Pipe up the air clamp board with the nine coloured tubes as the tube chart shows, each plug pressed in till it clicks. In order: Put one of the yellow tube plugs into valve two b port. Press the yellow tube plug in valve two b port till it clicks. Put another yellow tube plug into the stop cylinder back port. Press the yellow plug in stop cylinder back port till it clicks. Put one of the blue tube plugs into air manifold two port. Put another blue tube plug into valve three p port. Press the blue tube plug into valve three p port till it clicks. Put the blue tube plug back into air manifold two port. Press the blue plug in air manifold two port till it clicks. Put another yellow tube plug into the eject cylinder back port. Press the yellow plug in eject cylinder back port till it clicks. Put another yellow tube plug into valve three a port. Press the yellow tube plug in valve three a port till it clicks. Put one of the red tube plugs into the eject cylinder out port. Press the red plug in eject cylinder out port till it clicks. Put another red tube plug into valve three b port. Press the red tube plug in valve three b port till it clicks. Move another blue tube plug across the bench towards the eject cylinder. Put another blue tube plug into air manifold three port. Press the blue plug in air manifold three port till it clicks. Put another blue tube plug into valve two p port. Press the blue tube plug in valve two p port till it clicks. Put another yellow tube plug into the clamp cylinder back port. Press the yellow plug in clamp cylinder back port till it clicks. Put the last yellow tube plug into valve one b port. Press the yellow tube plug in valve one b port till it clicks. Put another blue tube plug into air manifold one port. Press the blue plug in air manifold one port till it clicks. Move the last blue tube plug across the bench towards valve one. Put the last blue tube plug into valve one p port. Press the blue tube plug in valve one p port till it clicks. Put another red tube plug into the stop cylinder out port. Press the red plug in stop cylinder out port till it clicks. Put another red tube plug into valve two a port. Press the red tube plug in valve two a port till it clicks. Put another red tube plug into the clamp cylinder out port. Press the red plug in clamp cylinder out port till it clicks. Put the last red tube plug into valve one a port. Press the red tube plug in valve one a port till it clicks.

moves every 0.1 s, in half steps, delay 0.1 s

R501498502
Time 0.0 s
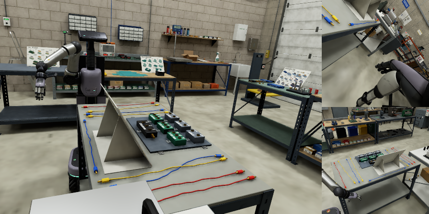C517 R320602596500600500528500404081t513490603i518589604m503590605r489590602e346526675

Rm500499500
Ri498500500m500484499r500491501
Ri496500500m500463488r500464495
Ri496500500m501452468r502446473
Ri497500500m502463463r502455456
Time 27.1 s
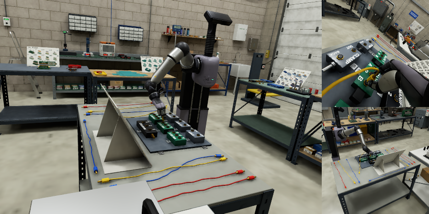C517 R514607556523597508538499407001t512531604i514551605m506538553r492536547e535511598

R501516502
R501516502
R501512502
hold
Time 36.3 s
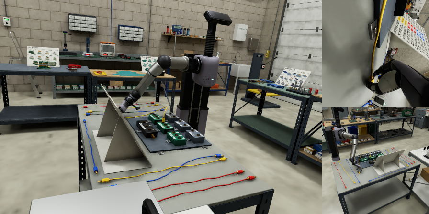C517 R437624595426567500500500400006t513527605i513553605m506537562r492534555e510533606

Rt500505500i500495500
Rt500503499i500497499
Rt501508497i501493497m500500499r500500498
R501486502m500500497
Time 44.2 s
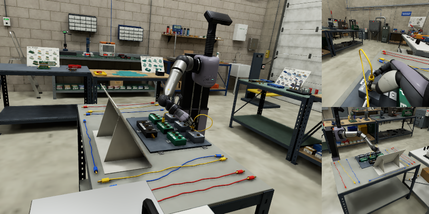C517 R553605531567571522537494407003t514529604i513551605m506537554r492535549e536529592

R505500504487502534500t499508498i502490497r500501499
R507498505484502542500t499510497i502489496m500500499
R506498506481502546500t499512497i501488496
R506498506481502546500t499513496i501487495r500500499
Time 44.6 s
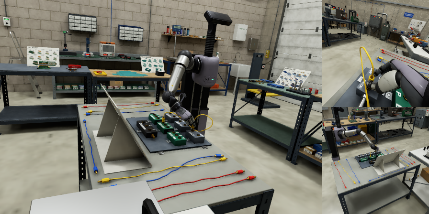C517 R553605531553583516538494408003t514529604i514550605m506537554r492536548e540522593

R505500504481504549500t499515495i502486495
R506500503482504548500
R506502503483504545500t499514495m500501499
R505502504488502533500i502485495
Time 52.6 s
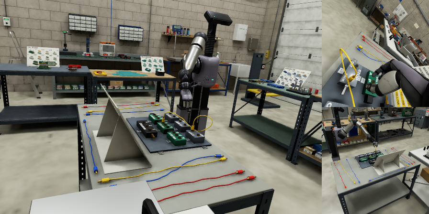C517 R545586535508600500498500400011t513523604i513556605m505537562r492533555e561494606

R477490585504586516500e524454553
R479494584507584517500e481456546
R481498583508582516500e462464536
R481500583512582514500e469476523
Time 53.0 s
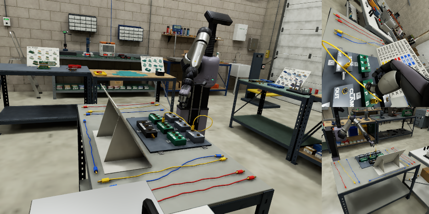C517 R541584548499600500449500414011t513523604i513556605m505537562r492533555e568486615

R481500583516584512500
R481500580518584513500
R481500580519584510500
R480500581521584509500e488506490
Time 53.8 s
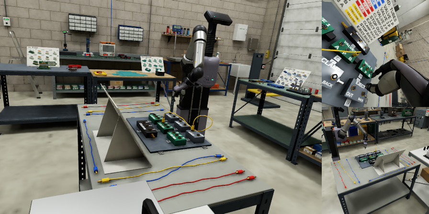C517 R533585576499597524400501495011t513523604i513556605m505537562r492533555e561484617

R470500597527582495500
R467500604527582490500e435504496
R463500615527582488500e421502506
R460500625527580483500e411500516
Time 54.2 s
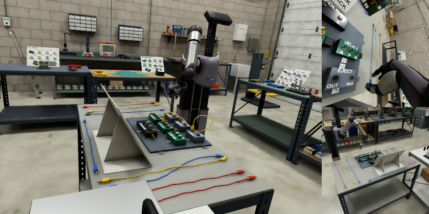C517 R528585593517592535410501543011t513523604i513556605m505537562r492533555e554484615

R457502641529576478500e405500526
R454508651527568474500e401502530
R454520656526558473500e399512531
R456540652522546473500e399528520
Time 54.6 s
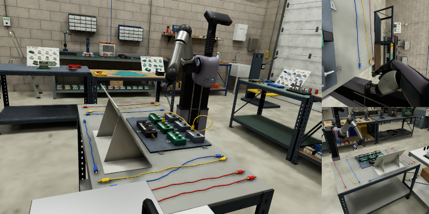C517 R521585617544582535437501577011t513523604i513556605m505537562r492533555e538484619

R459566644520536474500e398552504
R466582624516524478500e402570491
R474590595511516483500e413580485
R481580567508508489500e432574486
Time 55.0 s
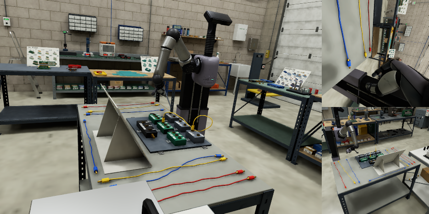C517 R514596640563570532454500589011t513523604i513556605m505537562r492533555e520491621

R489562544
R493542526
R499524514500500500500
R501512506
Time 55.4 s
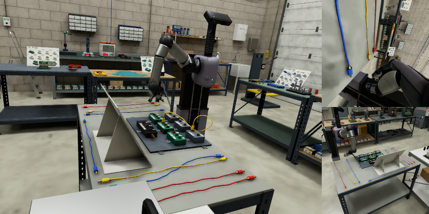C517 R512606647567567532457500590011t513523604i513556605m505537562r492533555e511502619

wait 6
R502498499
hold
hold
R502520499
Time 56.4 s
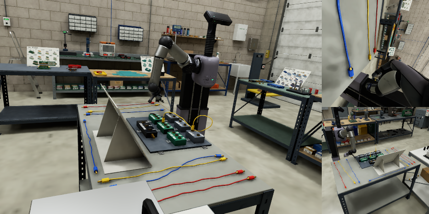C517 R512607648567567532457500590011t513523604i513556605m505537562r492533555e510504618

R501544497500502500500
R501564497
R501572497e461568498
R502564499e465560503
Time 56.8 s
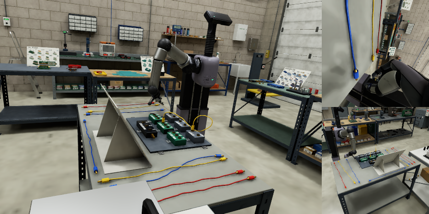C517 R512613647567567532457500590011t513523604i513556605m505537562r492533555e507509617

R503550501498502501500e476546501
R503532501e487530500
R503518501
hold
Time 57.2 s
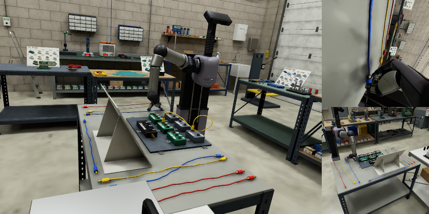C517 R512623647568567531458500591011t513523604i513556605m505537562r492533555e503518617

hold
hold
hold
Rt500505500i500496500
hold
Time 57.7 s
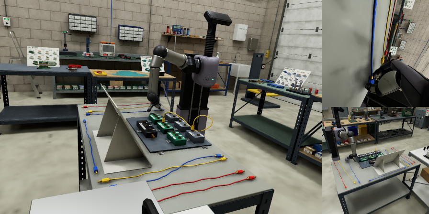C517 R512624647568567531458500591011t513523604i513556605m505537562r492533555e502519617

Ri500496500
Rt500504500i500496500
Rt500504500i501496500
Rt500501500i500498500
Rt501504499i501496499m500500499
Rt501508497i501492497m500500497r500500498
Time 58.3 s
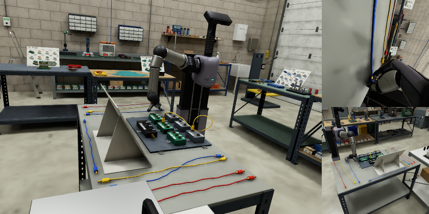C517 R512624647568567531458500591004t513528605i513552606m505537562r492533555e502519617

R502486499t501513495i502488495
R502462499t501513495i502487495m500500497r500500497
R502430499500496500500t501514495i502487495m500500497
R503396501502490499500r500500498e548408506
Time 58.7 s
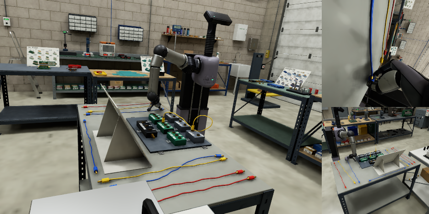C517 R512622647568567531458500591002t513529604i513550605m505537560r492534553e503517617

R507370496502484499500m500500497r500500498e567388514
R511354487501476497500r500500498e584376526
R527360465502472499500e596384528
R551380434500466500500m500500498r500500498e600406522
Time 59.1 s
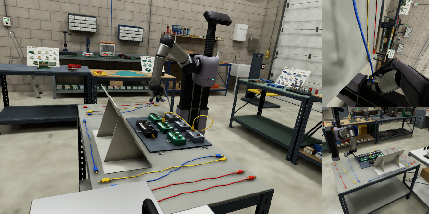C517 R513602646565567536451500587002t513529604i513550605m506537556r492534551e514499618

R574414404498464505500e597434507
R592446383493460508500e591462488
R597472371487458514500m500500498r500501498e588482474
R595488363482458517500e591494467
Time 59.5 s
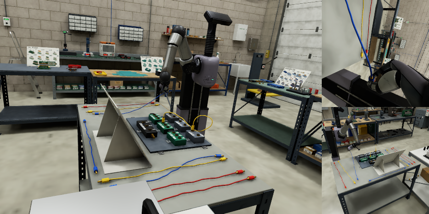C517 R522586633555569548434500575002t513529604i513550605m506537555r492534549e531486621

R581494358473456521500e591502467
R556496350465456523500e585506473
R519496349457454525500r500501499e572504482
R480498352448454525500e558502490
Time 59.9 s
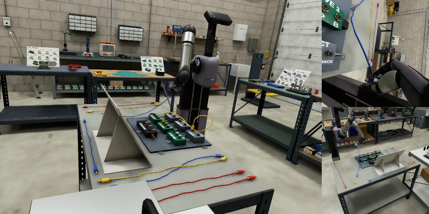C517 R535584609533581549417500556002t513529604i513550605m506537553r492535548e546485616

R446498361439456526500e543498500
R425496372433456524500e532494508
R413496383428458522500e526492511
R407496389424460520500e527498504
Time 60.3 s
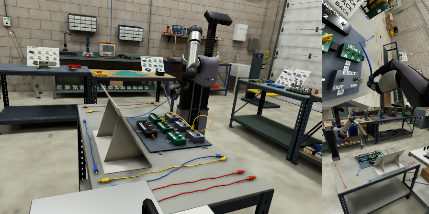C517 R528585585509596526405501532002t513529604i513550605m506537553r492535547e555485615

R408498395424462515500
R413500401427466512500
R420500409431470507500
R427504419438474503500
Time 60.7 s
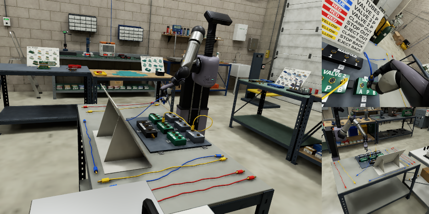C517 R511585565498599484401500511002t513529604i513550605m506537553r492535547e560486614

R429510422443476499500e582622420
R429520418442476497500e561654411
R434534422446478497500e528664417
R445548434454480499500
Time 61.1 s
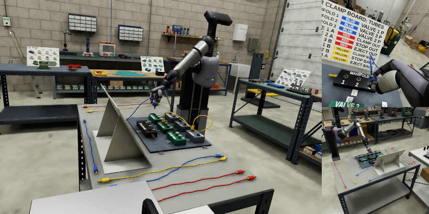C517 R499587550503588452400501497002t513529604i513550605m506537553r492535547e572502602

R461556457467486502500
R477554478
R490542494489498501500
R496526500
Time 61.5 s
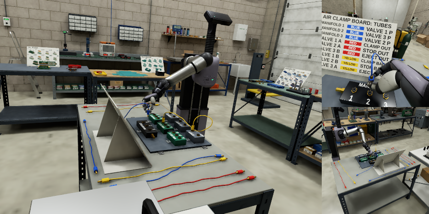C517 R492595540509576435401500487002t513529604i513550605m506537553r492535547e571524593

hold
R499504503
R501500502
hold
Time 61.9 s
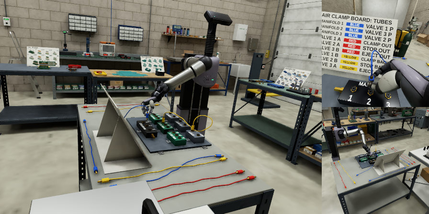C517 R491599540508574434401500487002t513529604i513550605m506537553r492535547e571529592

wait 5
R501504506
R501514506
R501524506498500501500
R502528504
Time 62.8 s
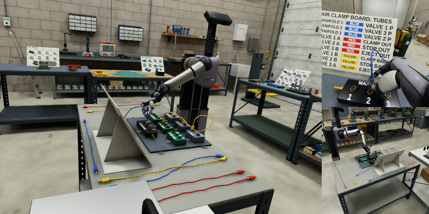C517 R491600540508574434401500487002t513529604i513550605m506537553r492535547e571529592

R502526504
R502522504
R502518504
R501514502e504520500
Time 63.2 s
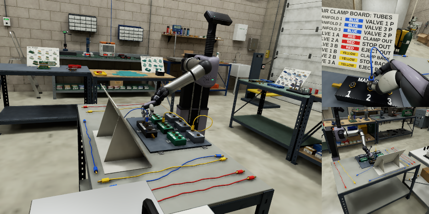C517 R491605541508574433401500487002t513529604i513550605m506537553r492535547e571534591

R501508502503500501500
R502504499510500502500
R502502499526500502500
R503500496543500504500
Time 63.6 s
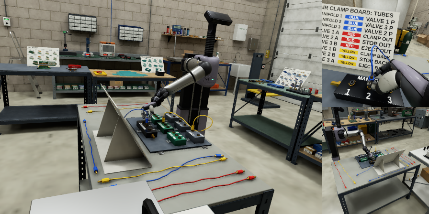C517 R491606541508576436401500487002t513529604i513550605m506537553r492535547e571536591

R503500496556500507500
R500500496561500508500
R501498493561498508500
R502494487557498508500
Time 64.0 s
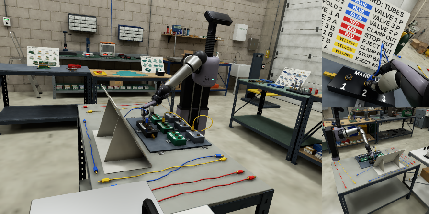C517 R491608541504592462401500488002t514529604i513550605m506537553r492535547e561521592

R505490488539498504500
R505492493522498502500
hold
hold
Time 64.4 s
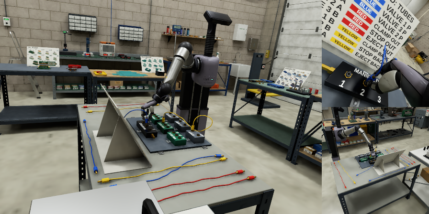C517 R491607540502598482401500487002t513529604i513550605m506537553r492535547e540510597

hold
hold
hold
hold
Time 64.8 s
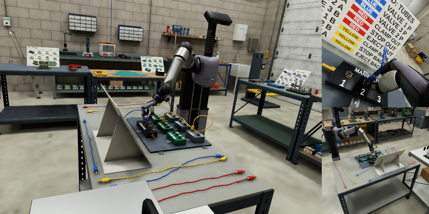C517 R491607540502598483401500487002t513529604i513550605m506537553r492535547e539510597

hold
R500500504t502516494i503485494r500501500
R500502504t503523491i504478491
R501508506t503523490i504478490
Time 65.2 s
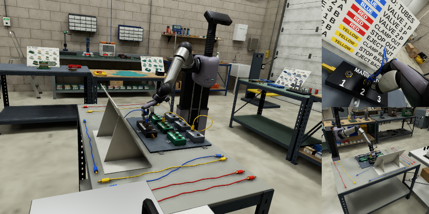C517 R491607540502598483401500487002t513529604i514550605m506537553r492536547e539510597

R502514504t503523490i504477490
R502516504i504477489
R502518504
hold
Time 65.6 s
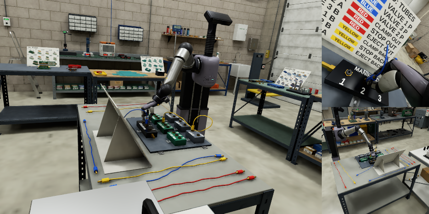C517 R491608540502598483401500487001t514530604i513550605m506537553r492536547e540511597

hold
hold
R500502500t501518493i503482493
R500498500t500506498i501494498
